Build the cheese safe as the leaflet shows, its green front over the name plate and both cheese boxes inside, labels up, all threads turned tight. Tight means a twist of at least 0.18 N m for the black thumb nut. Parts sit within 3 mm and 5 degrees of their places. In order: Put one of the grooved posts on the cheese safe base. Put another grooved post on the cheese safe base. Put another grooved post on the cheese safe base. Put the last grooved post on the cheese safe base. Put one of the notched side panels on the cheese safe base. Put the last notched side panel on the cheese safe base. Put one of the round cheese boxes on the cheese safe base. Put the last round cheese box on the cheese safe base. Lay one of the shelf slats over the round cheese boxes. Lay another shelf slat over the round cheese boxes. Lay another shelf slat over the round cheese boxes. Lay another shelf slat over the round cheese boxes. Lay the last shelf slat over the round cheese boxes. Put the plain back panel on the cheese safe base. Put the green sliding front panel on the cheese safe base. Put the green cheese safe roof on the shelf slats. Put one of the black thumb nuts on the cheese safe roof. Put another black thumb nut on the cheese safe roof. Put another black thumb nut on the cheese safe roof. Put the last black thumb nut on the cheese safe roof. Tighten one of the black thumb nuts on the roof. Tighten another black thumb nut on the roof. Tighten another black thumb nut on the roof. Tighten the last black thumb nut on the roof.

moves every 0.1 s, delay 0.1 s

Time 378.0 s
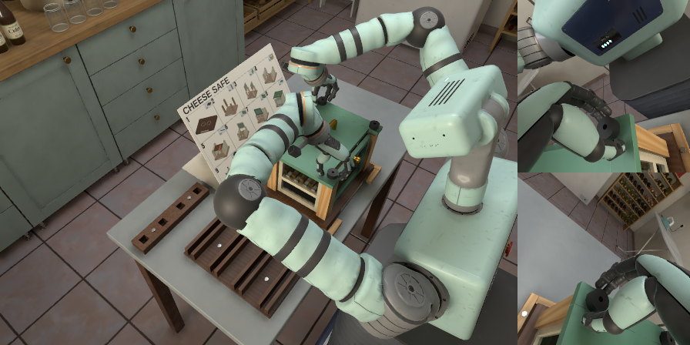C549 R546669475500600500574500567034t513516604i520563605m506563605e599606462 L544669404499600499400499506034t513484604i520437605m506437605e493620345

R502499499500447500500 L501499498502446500500
R502498500500447501500 L501498498502446500500
R501498500499451501500 L502498499501450500500
R502499499499470500500 L503497499502470499500
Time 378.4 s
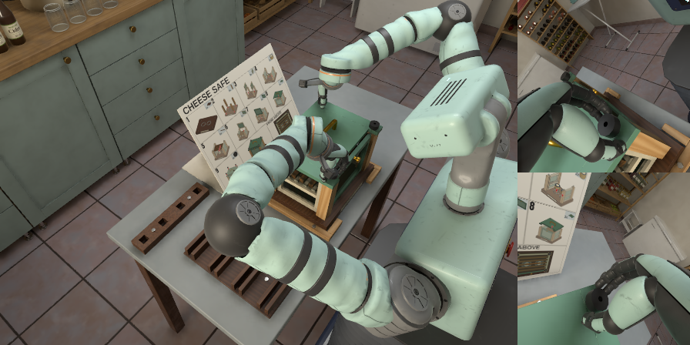C549 R546669475500600501502499600034t513516604i520563605m506563605e614604466 L544670403500600499428499431034t513484604i520437605m506437605e492611328

R502499500500490500500 L502497499502491500500
hold
hold
hold
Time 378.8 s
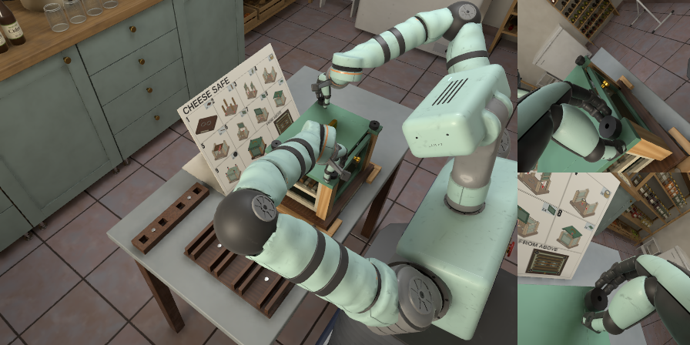C549 R547669475501600501484499599034t513516604i520563605m505563605e621606468 L545669404500600500441500419034t513484604i520437605m506437605e496604325

hold
L503499498
R502498499 L503499498
hold
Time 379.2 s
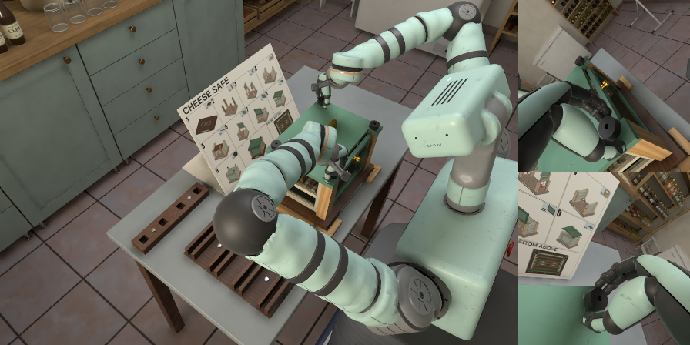C549 R547669475500600501484500599034t513516604i520563605m505563605e621606468 L545669403500600500440500420034t513484604i520437605m506437605e496604325

hold
R499499500500501501500t500503500i500497500m500498500 L499499499t500497500i500502500m500502500
R499500500499503501500t500508500i500491500m500492500 L499499500500501500500t500492500i500507500m500508500
R500500500499503500500t500504500i500496500m500496500 L500499500500502500500t500494500m500506500
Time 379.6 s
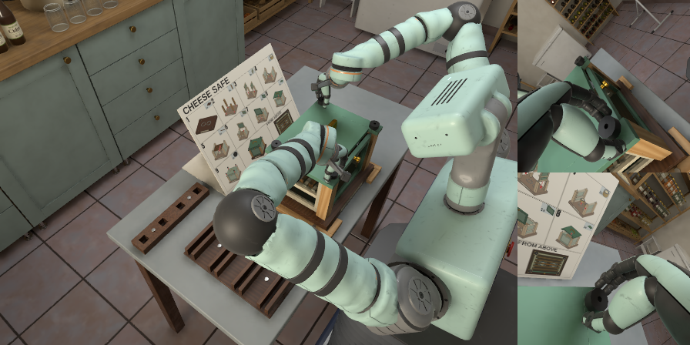C549 R547669475500600500486500599032t513517604i520561605m505562605e621606469 L545669403500600500440500420032t513483604i520438605m506438605e496604325

R500499499500503500500t500505499i500498499 L500499499500502500500i500501500m500501499
R500499499501503500500t501510498i499496499m500497499 L500499499500503500500t500491498i500502500m500503499
R501499499501506500500t501508498i499497499m500497499 L500499499500506500500t501486496i499505499m499506498
R501498499500524500500t501505499m500498499 L500499499500523501500t500490497i499504499m499505498
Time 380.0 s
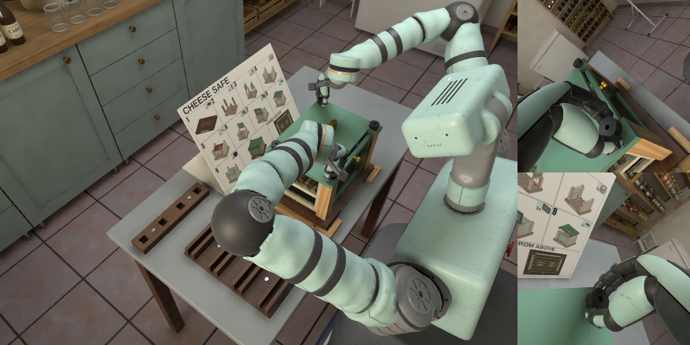C549 R546670475500600500491500600022t513523604i520557605m506558605e620606468 L545669404500600500436500423022t513477604i520442605m506442605e495605325

R500498500499543500500t501506499i500496499m500498499 L501499500500542501500t500489497i499506499m500507498
R499499500500551500500t501508498m500497499 L500499500499551499500t500488497m500508498
R500499500501552500500t501510498i499495499 L500499500499552499500i500506499
R501498499501553500500t502511497i499495499m499496499 L502499500500552500500
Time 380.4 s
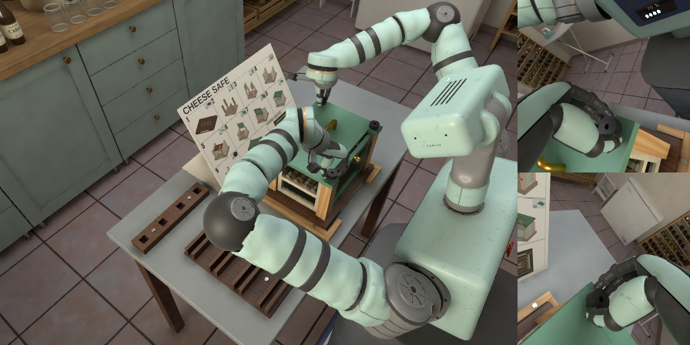C549 R546670475499600499552501585022t512523604i520556605m506557604e607604465 L544669404499600499403499474020t515475604i519443605m505443605e490616334

R501498499500553500500t502513497i499494499m499495499 L502499500500552500500t498488496
R501498499500552500500m499494498 L502499500500552500500
R501499500500552500500t503514496i499492498m500493498 L502499500500553500500
R501499500500552500500m500492498 L502499499499553501500
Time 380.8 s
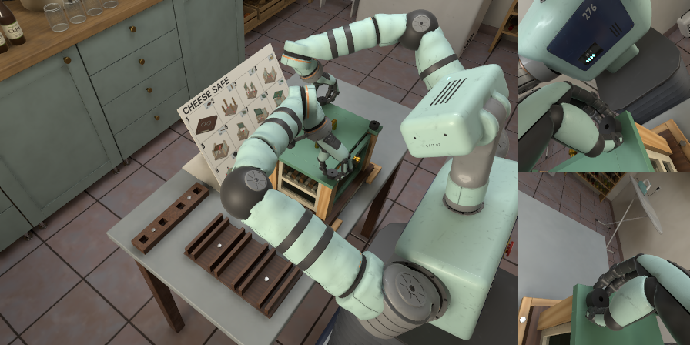C549 R546670476499600500598501521021t512524604i520556605m505557605e595607461 L544669404500600501414500551019t514476604i520444605m505443605e495620350

R501499499500552500500 L503499499499552501500
R501499499500552500500 L503499499500552501500
R502499499500552500500e511527521 L502499499500552501500
R502499500500552500500 L502499499500552501500
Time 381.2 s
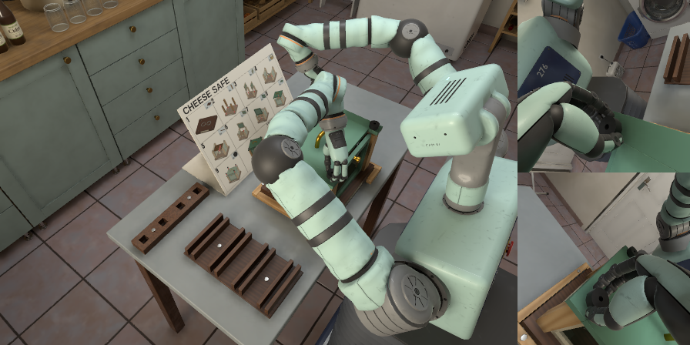C549 R546670476500600500583500444020t513524604i520556605m505557605e593615465 L545670404501600500475500597019t514476604i520444605m505444605e509614363

R502499500500552501500 L502499498500552501500
R502499499500553501500 L502499498500553501500
R502499499500553501500 L502498498500553501500
R502499499500553501500 L501498498500553501500t497488496
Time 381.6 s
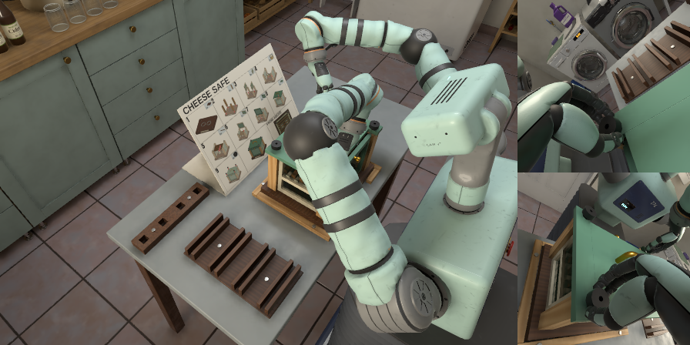C549 R546670476501600500518500402020t513524604i520556605m505557605e606627476 L545670404500600500552500586019t515476604i520444605m505444605e522604366

R501499499500553501500 L501499497500552501500
R501499498500553502500 L500499497501552500500
R501499498501553502500 L500498498500552500500
R500499498501553501500 L500498498500553500500
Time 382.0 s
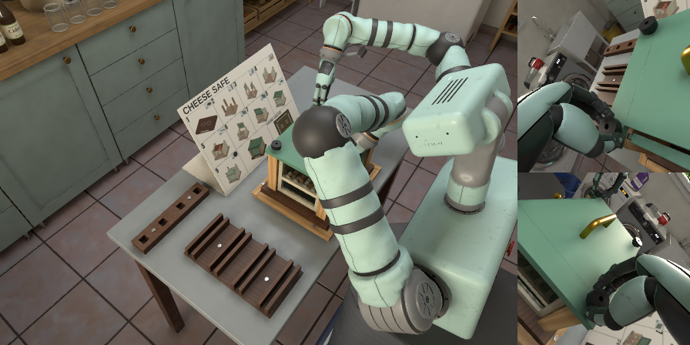C549 R547670476501600500441500419020t513524604i520556605m505557605e626632480 L545670404500600500597500523019t514476604i520444605m505443605e525596360

R500499498500549501500 L500499497500549500500
R500499498500530502500 L500499497501530500500
R500499498501510502500 Lt497488497
Rt501512497m500494498 L500499499500502500500
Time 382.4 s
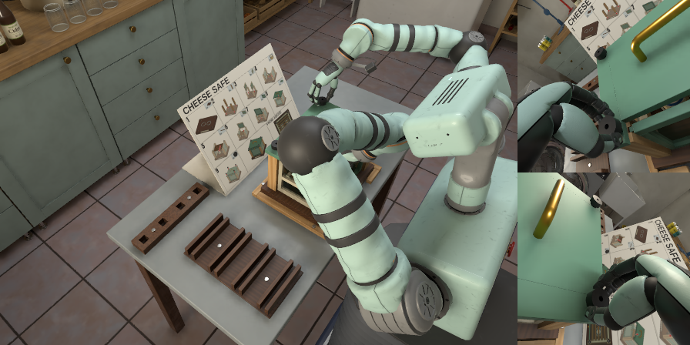C549 R547670476500600499407500464020t513524604i520556605m505557605e640630478 L545670404499600500595501468019t514476604i520444605m505443605e518594351

Rt501513496
Rt501514496i498492498m500493497
Rt501511497i499494498m500495498 Lt498491498i499504499m500506498
R501498499501501501500t500504499i500498499m500498499 L500498498500501499500t499497499i500501499m500502499
